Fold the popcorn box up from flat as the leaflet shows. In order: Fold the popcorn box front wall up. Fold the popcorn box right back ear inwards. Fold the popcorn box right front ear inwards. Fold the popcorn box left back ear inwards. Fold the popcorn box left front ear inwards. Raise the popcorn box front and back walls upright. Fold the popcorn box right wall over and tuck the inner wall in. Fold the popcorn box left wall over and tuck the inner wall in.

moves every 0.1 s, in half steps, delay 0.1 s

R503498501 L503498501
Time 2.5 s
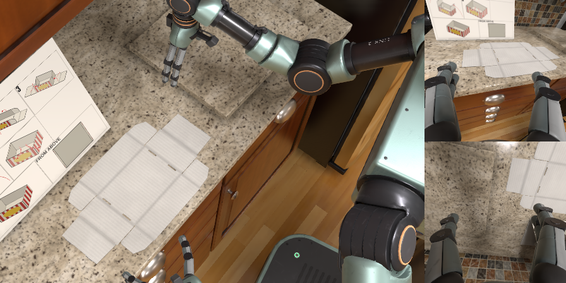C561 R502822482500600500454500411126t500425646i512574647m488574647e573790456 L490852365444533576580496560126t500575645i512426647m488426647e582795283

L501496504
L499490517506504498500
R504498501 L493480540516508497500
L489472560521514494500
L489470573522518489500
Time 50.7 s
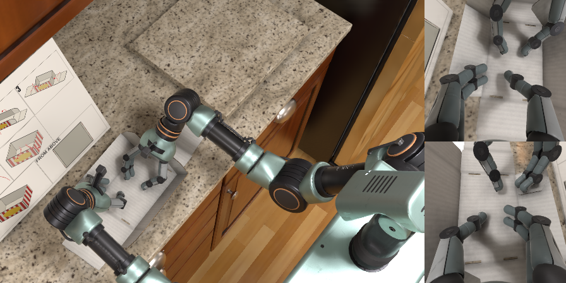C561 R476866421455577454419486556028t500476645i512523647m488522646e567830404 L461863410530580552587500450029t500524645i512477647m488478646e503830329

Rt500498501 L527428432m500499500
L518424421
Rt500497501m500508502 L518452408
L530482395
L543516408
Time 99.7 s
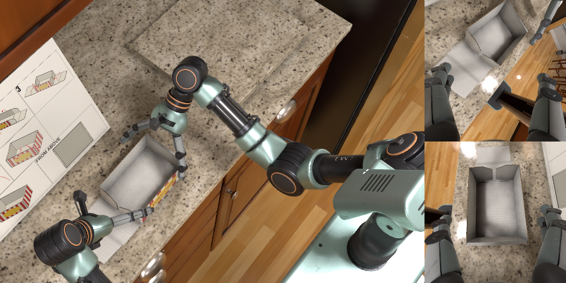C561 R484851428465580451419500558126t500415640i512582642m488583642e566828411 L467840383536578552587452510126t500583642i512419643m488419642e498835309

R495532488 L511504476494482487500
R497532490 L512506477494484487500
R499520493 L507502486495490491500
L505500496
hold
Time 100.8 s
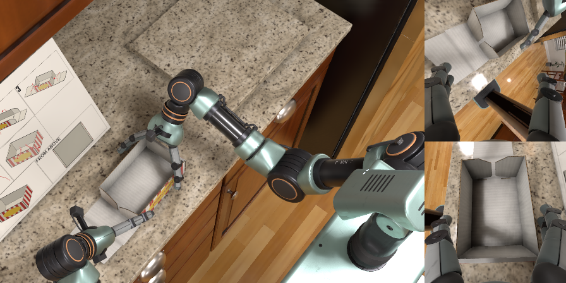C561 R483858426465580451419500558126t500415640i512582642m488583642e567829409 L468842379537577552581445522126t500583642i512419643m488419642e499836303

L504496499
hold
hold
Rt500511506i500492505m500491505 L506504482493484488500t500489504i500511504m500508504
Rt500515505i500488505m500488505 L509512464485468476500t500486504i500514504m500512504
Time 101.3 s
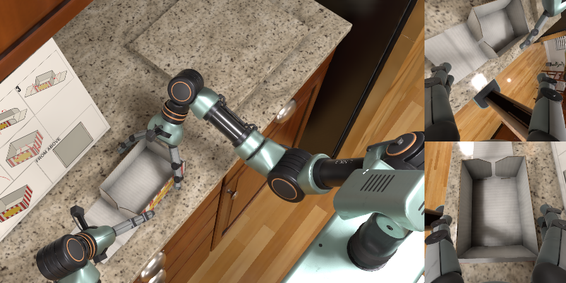C561 R483858426465580451419500558126t500420643i512579644m488579644e567829409 L469842377538576552575442531126t500578644i512423645m488422644e499836301

R503498497i500488504m500488504 L509514454483462473500
Ri500489502m500489502 L509514457486464473500t500495501i500510501m500510502
R503500497t500501500i500487500m500487500 L508514465488470476500i500512500m500514501
Rt500490497i500499501m500498501 L506514469488472479500t500499500i500512500m500513500
Rt500497500i500498501m500500501 L505514478490480485500t500494500i500511500m500511500
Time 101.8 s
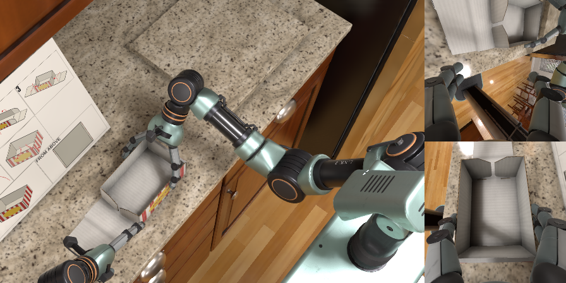C561 R483858425465580451419500558121t500426644i512565646m488565646e567829409 L471846368539575554550434556112t500569646i512441647m488440647e499836285

Rt500506503i500497502m500498502 L503514485494488489500t500490500i500512500m500511500
R503500500t500517507i500483501m500483501 L500516490t500489500i500512500m500512500
L499516493t500490500i500512500m500512500
R503500500m500486501 L500514497t500491500i500512500m500512500
R504500502m500488501 L500516497t500491500i500512500m500512500
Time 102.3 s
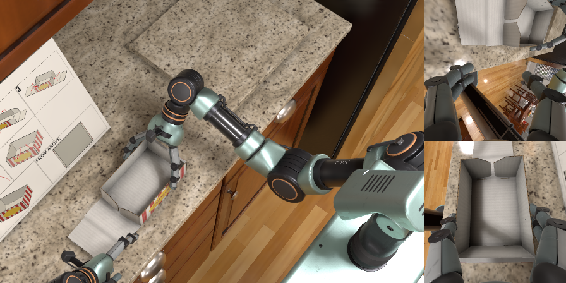C561 R483858426465580451419500558120t500425645i512562647m488563647e567829409 L470851365539574554544433560078t500554646i512460647m488458647e501836281

R508494506492502506500i500488502 L500516497t500491500i500512500m500512500
R512488511481502515500 L499514498t500490500i500512500m500512500
R515484516472500523500 L500514500t500490500i500512500m500512500
R518482519468500524500 L500516500t500490500i500512500m500512500
R518482522468500524500 L500518500t500489500i500512500m500512500
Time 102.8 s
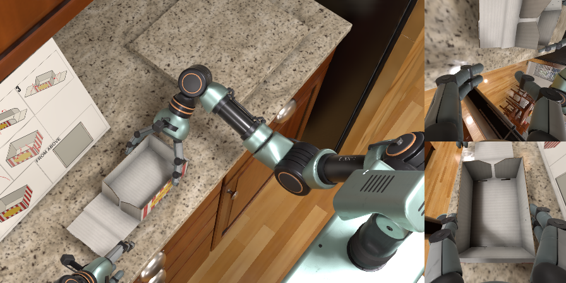C561 R486854429454561436419500558120t500426646i512563647m488563646e573830416 L469856365539574554544433560046t500539646i512477647m488476647e502837281

R516486520468500524500 L498518501t500488500i500511500m500512500
R515488519471500524500 L497516500t500488500i500506500m500506500
R517490517474500522500 L497516500t500487500i500504500m500505500
R512494511483500514500 L500510500t500487500
Lt500498499i500502499m500502499
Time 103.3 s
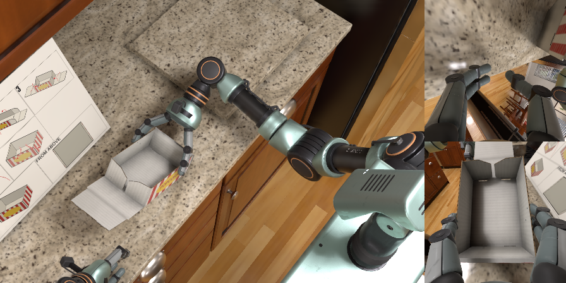C561 R489851433446537425419500558120t500426646i512563647m488563646e580830424 L469860365539574554544433560018t500521646i512486647m488485647e503837282

Rt500513504i500487502m500487502 Lt500495498i500505498m500505498
Lt500498499i500501499m500501499
R502498499 Lt500492498i500503499m500504499
Lt500489497i500506498m500506498
L495498504t500488496i500508497m500508497
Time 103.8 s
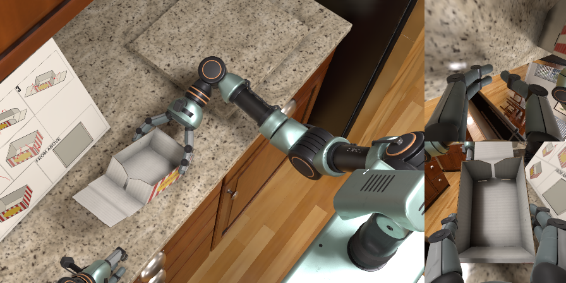C561 R488852433446537425419500558120t500426646i512563647m488563646e580830424 L468860365539574554544433560008t500514644i512490645m488489645e503838282

R500498500 L465506521t500501502i500496502m500497502
R498498501 L433516542
R497498503 L425514564502500499500
R497498503 L437506578505500496500i500497501m500497501
R499500498505500496500t500511504i500486502m500486502 L471498575507498496500i500499500
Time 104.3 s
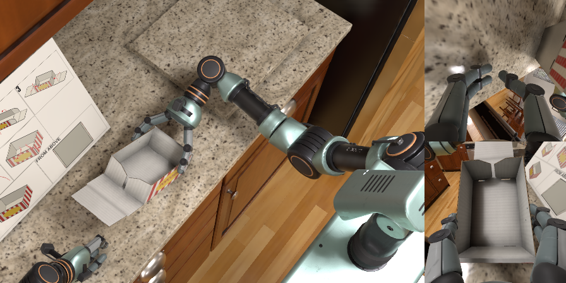C561 R487852434446538425419500558120t500426646i512563647m488563646e579829424 L452863380542572556542430558011t500515646i512486647m488487647e494833301

R500500490511500491500 L504496561507498496500
R496502483520500486500 L515496537
R491508479526500481500 L511494517
R485512476534500475500 L506492508
R483516473538500474500 L505492506
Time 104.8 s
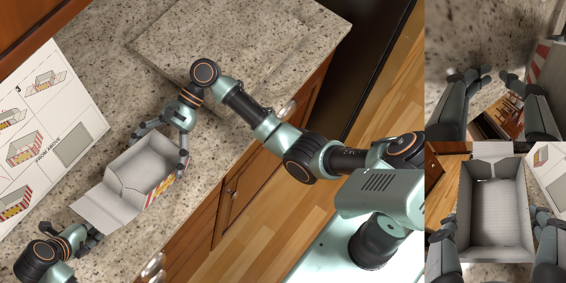C561 R485854429455563437419500558122t500423645i512563647m488563646e574830419 L455862388542570558541428557011t500515645i512486647m488486647e495833308

R482520471538500474500 L504488505
R481522474534500475500t500514505i500487502m500488502 L505484506
R488514482523500484500 L509472511
R490502488 L513460515
R491500489 L514454520
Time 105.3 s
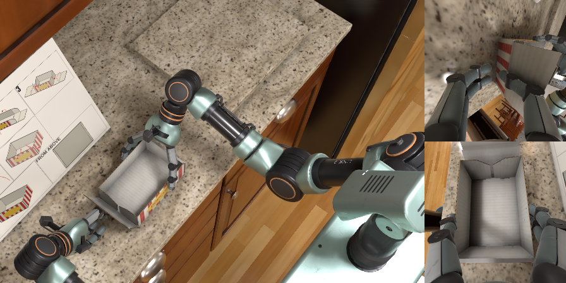C561 R481858425466580451419501559120t500424645i512561647m488562647e565828409 L456857390542570558541428556011t500515646i512486647m488486647e495832311

R490500488 L513458523
R490500488 L515472524t500501500
R490500488 L516488523
R492500491 L513504515
R495500494 L508516509
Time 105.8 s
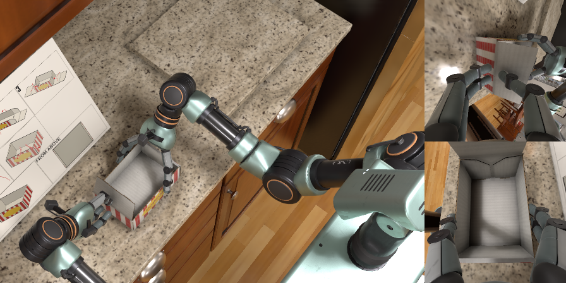C561 R479858423466580451419501558120t500424645i512561647m488562647e563827407 L459851396542570558541428557011t500514645i512486647m488486647e496832316

L505514503t500502501
R498500494
hold
hold
hold
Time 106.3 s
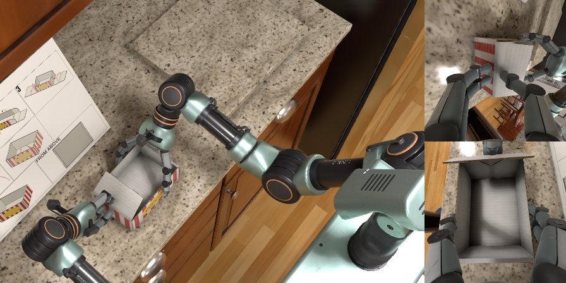C561 R478858422466580451419501558120t500424645i512561647m488562647e563826407 L459853397542569558541428556013t500516646i512486647m488486647e497832316

hold
R502500496t500509503i500491501m500491501 L503510497506500498500t500504500i500496500m500496500
R505500496t500503501i500497500m500497500 L503518495509502495500t500506500i500495500m500495500
Rt500499500i500501500m500501500 L503516495506502495500
R505500496t500498499i500502500m500502500 L503506497505500496500t500503500
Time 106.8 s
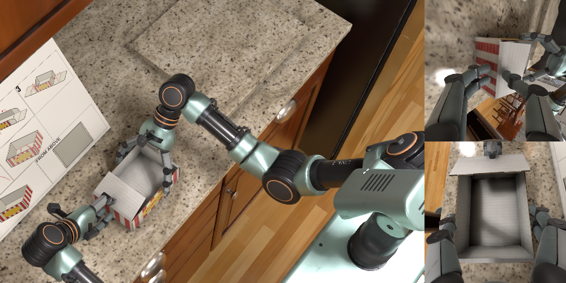C561 R479858422465580451419501558122t500423644i512562647m488563646e563827407 L460856396544566561539425553022t500522646i512482647m488482647e497833314

Rt500497499i500503501m500503501 L504502502t500501500
R504500499t500496498i500504500m500504500 L504502502t500499500
R503500500t500492495i500514498m500514498 L504504502
R501502502t500496498i500512498m500512498 L503506500497500503500
Rt500501500i500509498 L504506502494500505500t500497499
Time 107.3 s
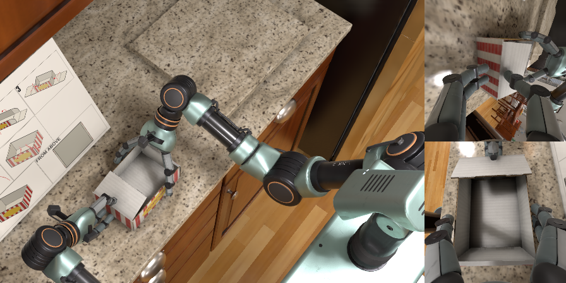C561 R479858422465580451419500558126t500416640i512576645m488576645e564827406 L460857396545565562538424552025t500524646i512481647m488481647e497833314

Rt500505503 L504506502492500506500t500496499
L504506502491500508500t500495499
L504506502488500507500t500494499
L504506502489500506500
L504506502494500505500t500494499
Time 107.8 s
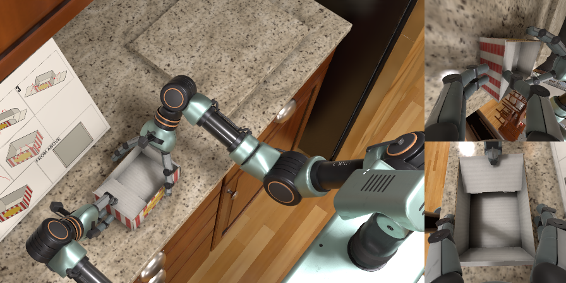C561 R479859422465580451419500559126t500420643i512578645m488578645e564827406 L460858397541572556543431558024t500522646i512481647m488481647e498833317

hold
R502498499 Lt500494499
hold
Lt500494499
hold
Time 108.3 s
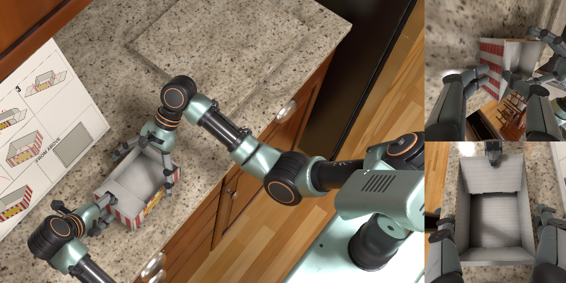C561 R479858422465580451419500559126t500420643i512578645m488578645e564827406 L460858397540572556543431558022t500521646i512481647m488481647e499833317

Lt500494499
L503506500496500501500t500494499
L504506502494500502500
L504506502494500505500t500494499
L504506502t500494499
L505508506494500502500
L507508512491500505500
